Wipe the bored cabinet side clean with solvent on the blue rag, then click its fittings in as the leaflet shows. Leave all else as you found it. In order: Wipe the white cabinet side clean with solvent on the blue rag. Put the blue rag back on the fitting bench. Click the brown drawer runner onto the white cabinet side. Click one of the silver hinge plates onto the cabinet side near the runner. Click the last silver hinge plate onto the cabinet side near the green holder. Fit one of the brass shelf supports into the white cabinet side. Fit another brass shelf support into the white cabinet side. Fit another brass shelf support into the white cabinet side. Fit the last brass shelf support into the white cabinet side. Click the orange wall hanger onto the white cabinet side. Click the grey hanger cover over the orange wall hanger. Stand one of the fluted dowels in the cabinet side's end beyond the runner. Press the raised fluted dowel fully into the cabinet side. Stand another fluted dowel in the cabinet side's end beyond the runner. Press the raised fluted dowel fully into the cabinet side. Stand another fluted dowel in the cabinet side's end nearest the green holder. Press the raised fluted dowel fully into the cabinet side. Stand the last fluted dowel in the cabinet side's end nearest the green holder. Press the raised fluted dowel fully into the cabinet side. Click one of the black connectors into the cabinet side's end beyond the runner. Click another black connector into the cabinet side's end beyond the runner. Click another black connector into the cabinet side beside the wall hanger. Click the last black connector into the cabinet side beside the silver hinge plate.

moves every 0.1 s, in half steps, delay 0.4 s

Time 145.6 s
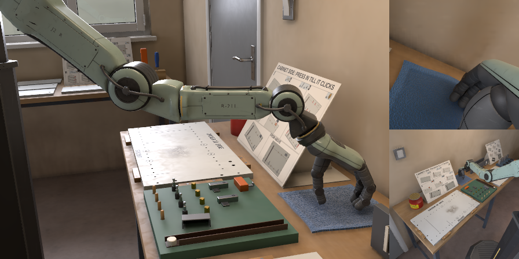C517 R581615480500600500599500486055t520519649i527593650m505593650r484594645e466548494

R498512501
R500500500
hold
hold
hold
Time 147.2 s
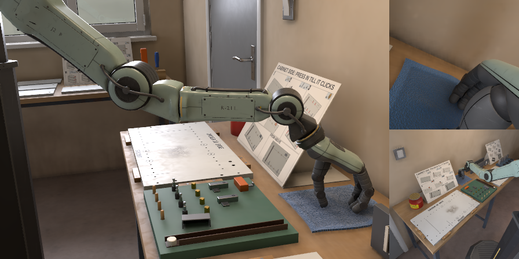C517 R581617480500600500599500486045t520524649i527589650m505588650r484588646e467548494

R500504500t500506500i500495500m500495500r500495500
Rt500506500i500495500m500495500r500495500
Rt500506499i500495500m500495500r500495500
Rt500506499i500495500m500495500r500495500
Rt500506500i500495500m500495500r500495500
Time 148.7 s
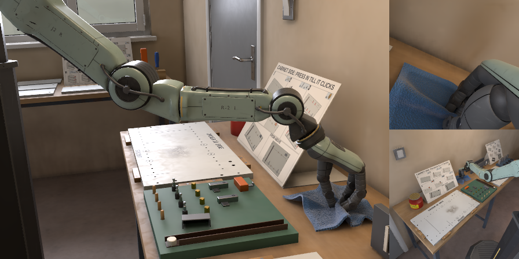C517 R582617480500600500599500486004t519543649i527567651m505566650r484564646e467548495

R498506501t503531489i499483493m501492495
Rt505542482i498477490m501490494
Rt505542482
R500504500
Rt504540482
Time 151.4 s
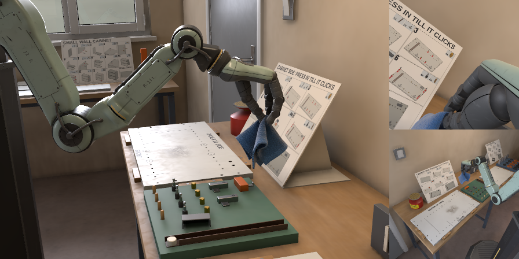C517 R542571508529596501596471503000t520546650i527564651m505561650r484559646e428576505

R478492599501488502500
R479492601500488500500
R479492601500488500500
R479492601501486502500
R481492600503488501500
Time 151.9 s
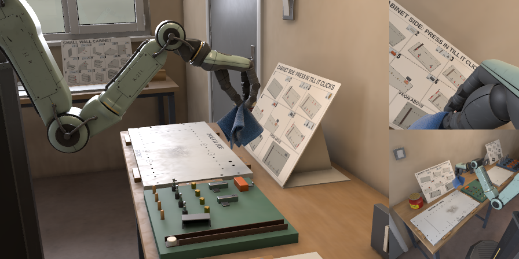C517 R532568535530595505594469513000t520546650i527564651m505561650r484559646e422578512

R481490600502488499500
R480492598500488500500
R478492599501488502500
R479490601502488499500
R479492601502488499500
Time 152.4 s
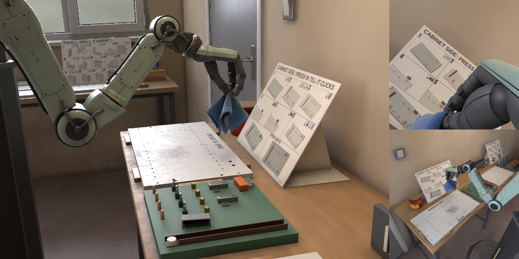C517 R526566564530595508592469524000t520546650i527564651m505561650r484559646e422577520

R481492600501486502500
R482492599501486502500
R488490600500486500500
R504490599499486503500
R523488595499486506500
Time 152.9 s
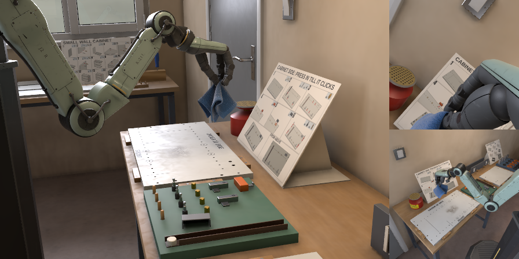C517 R520563592529595511589469534000t520546650i527564651m505561650r484559646e425574531

R548488588499484506500
R563490576497484507500
R574494559497486509500
R577502547497486507500
R572526538499488506500
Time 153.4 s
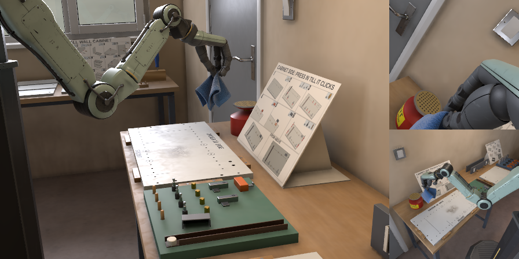C517 R521561620524596513585473546000t520546650i527564651m505561650r484559646e432566545

R563552532499490506500
R548574521499494503500
R531590510
R516584502
R508566497501500497500
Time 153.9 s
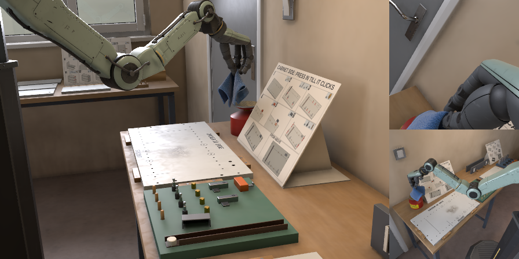C517 R539564636514598511580482558000t520546650i527564651m505560650r484559646e449549557

R505540497
hold
R501502497
hold
hold
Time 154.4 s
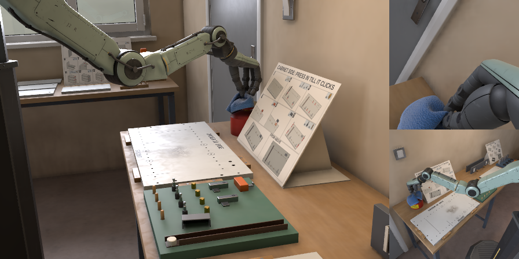C517 R545585638513599510579484560000t520546650i527564651m505560650r484559646e451547557

hold
R500502500
R500506500
R500510500
R500512500
R500514500
R499516498
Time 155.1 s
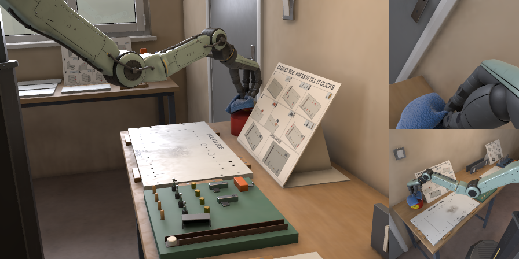C517 R546585638514599511579483559000t520546650i527564651m505560650r484559646e451547557

R499518498
R500520500
R500524500
R499528498
R503504501500500500500
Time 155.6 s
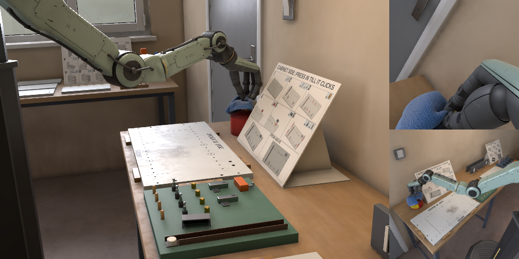C517 R546587638514598511579482559000t520546650i527564651m505560650r484559646e451548556

R501502502498500501500
hold
R499506498
hold
hold
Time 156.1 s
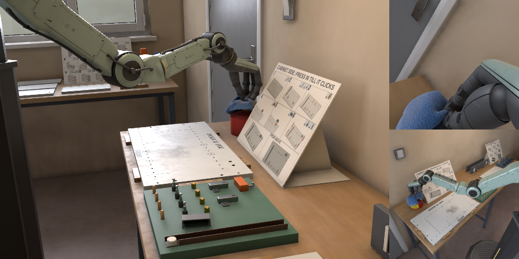C517 R546587638515598512578481559000t520546650i527564651m505560650r484559646e451548556

R495484496499498503500
R487456495
R472432490500502500500
R453422484499506498500
R435444479501508497500
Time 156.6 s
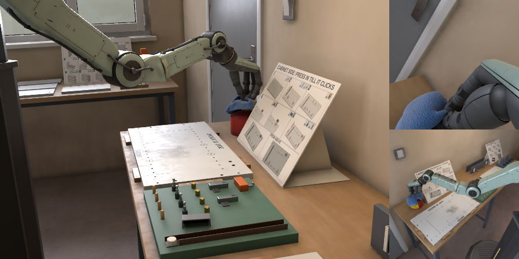C517 R546587638514598511578482559000t520546650i527564651m505560650r484559646e451548556

R422474473502510496500
R413500467501514497500
R408520463502516499500
R412538458498518501500
R418548454496518505500
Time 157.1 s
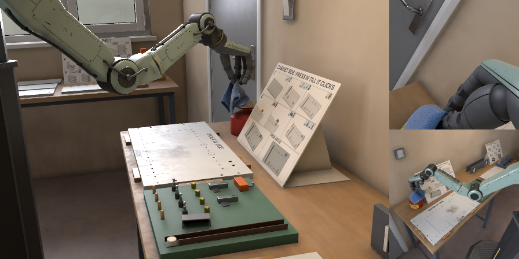C517 R536571635516598511580481557000t520546650i527564651m505560650r484559646e445553555

R429556452495518511500
R436564449493520514500
R444570446492520517500
R453574445493520519500
R461578442493518519500
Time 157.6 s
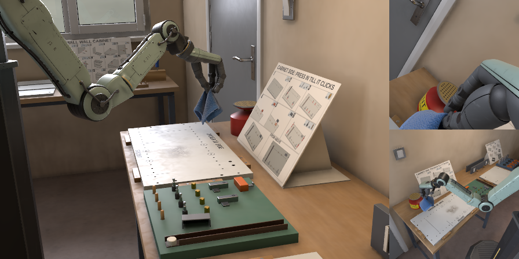C517 R512578623518598510588479543000t520546650i527564651m505561650r484559646e426569545

R469580439494514516500
R482570445495510511500
R493556454497506507500
R498536472
R499516488
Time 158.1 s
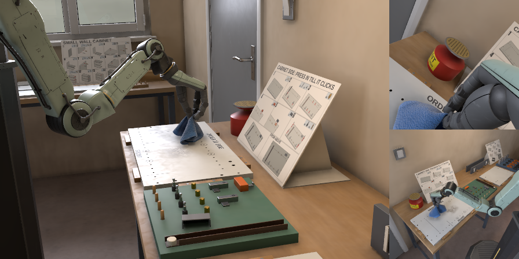C517 R497598607504600502596495527000t520546650i527564651m505561650r484559646e415576534

hold
hold
hold
R499510498
R499514498
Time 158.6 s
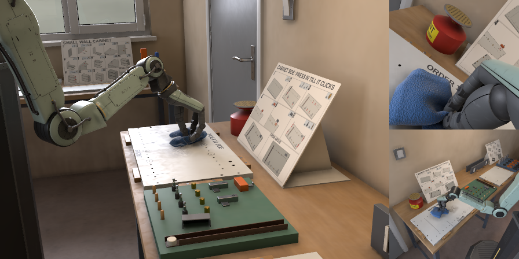C517 R494610597499600501598501522000t520546650i527564651m505561650r484559646e410579527

R499518498
R499522498
R500500500500500500500
R500500500498500501500
hold
R500504500
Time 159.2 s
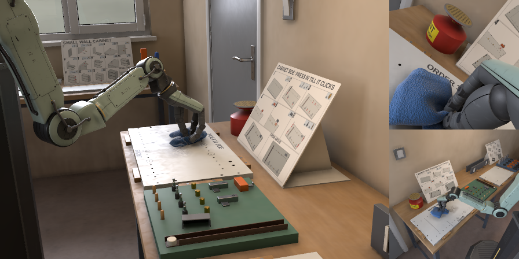C517 R494611597499600501598501522000t520546650i527564651m505561650r484559646e410579527

hold
hold
R501506494
R504506473
R510508450
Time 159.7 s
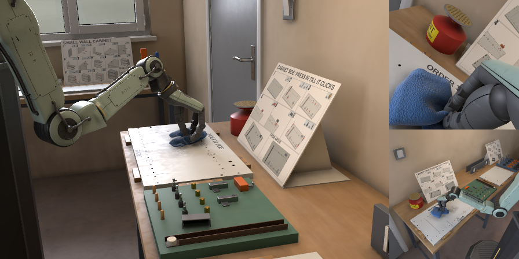C517 R494610597499600501598501522000t520546650i527564651m505561650r484559646e410579527

R512510436
R514510428497502499500
R516510424
R516510424
R514512425
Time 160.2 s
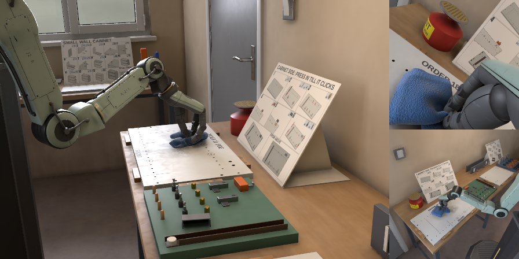C517 R496610592499600501598501522000t520546650i527564651m505561650r484559646e408580524

R509510428
R485512438
R459512450
R438512465
R429512481
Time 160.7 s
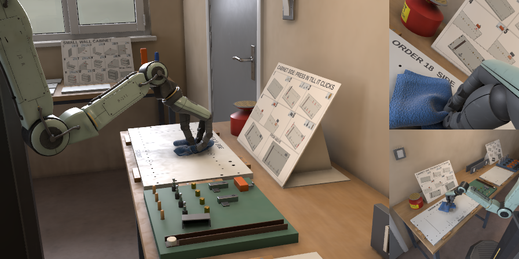C517 R500610573500600501598500521000t520546650i528564651m505561650r484559646e404581516

R434512506
R444512531
R461512553
R477514569
R483512574
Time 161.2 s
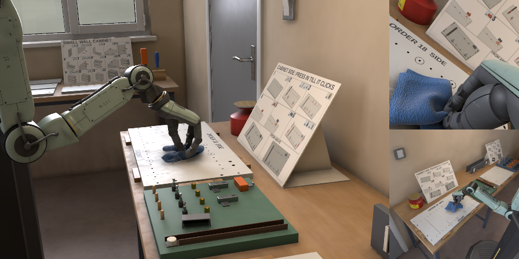C517 R489610561501600501598499521000t520546650i527564651m505561650r484559646e391583508

R484512576
R484512576
R488512576
R507510568
R531510556
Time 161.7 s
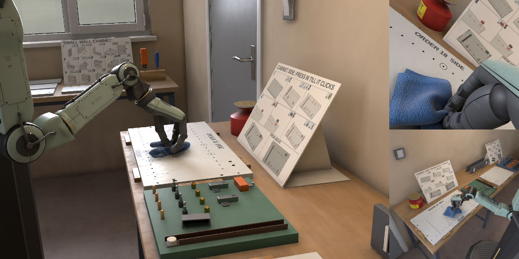C517 R480611575500600500598500521000t520546650i527564651m505561650r484559646e392583509

R555510538
R567510520
R567510496
R560510474
R541510450499500498500
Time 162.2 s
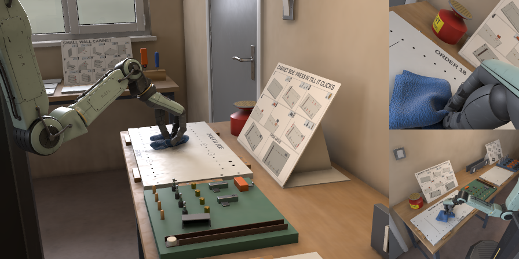C517 R480611593500600499598500521000t520546650i527564651m505561650r484559646e401581520

R524510433
R514510425
R513510431
R508510458
hold
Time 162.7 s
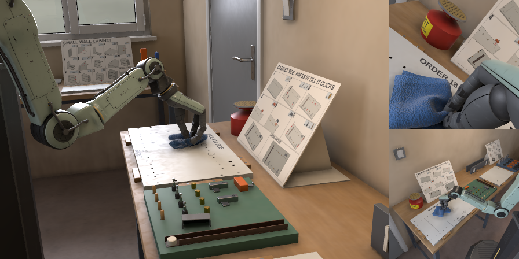C517 R496610590499600500598501522000t520546650i528564651m505561650r484559646e408580524

hold
hold
R504510478
R510512447
R503510433
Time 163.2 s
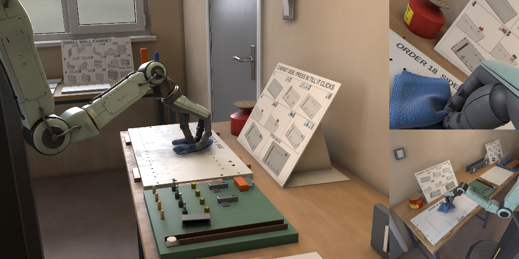C517 R499610577500600500598500521000t520546650i528564651m505561650r484559646e405581518

R484510434
R461512449
R438512469
R429512488
R428512505
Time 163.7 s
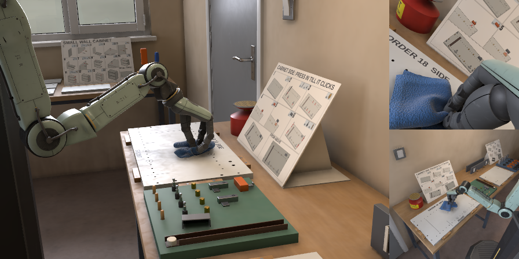C517 R500610569500600500598500521000t520546650i528564651m505561650r484559646e403582515

R444512528
R465512555
R479512572
R484512576
R484512576
